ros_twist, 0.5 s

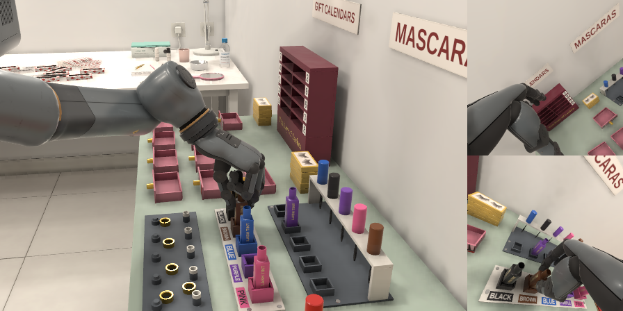R 541 -225 64, 3 -1 -100, 94 -34 3, 5, tips 16 30 123, 25 60 125, 6 45 63, -14 43 56. L 543 113 392, 0 0 -100, -100 0 0, 96, tips 17 13 122, 29 -106 123, 6 -107 125, -18 -107 121. Base. Camera 442 -925 448, 11 91 -39, 99 -12 0

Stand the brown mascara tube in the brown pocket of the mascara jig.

right_twist: {linear: {x: -0.001, y: 0.000, z: 0.000}, angular: {x: 0.00, y: 0.00, z: 0.00}}
right_gripper: {position: 0.009}
right_thumb: {thumb_x: -0.005, thumb_y: -0.027, thumb_z: 0.006}
right_index: {index_x: 0.002, index_y: 0.026, index_z: 0.007}
right_middle: {middle_x: 0.000, middle_y: 0.000, middle_z: 0.000}
right_ring: {ring_x: 0.000, ring_y: 0.000, ring_z: 0.000}
left_twist: {linear: {x: 0.000, y: 0.000, z: 0.000}, angular: {x: 0.00, y: 0.00, z: 0.00}}
left_gripper: {position: 0.096}
left_thumb: {thumb_x: 0.000, thumb_y: 0.000, thumb_z: 0.000}
left_index: {index_x: 0.000, index_y: 0.000, index_z: 0.000}
left_middle: {middle_x: 0.000, middle_y: 0.000, middle_z: 0.000}
left_ring: {ring_x: 0.000, ring_y: 0.000, ring_z: 0.000}
cmd_vel: {linear: {x: 0.000, y: 0.000}, angular: {z: 0.000}}
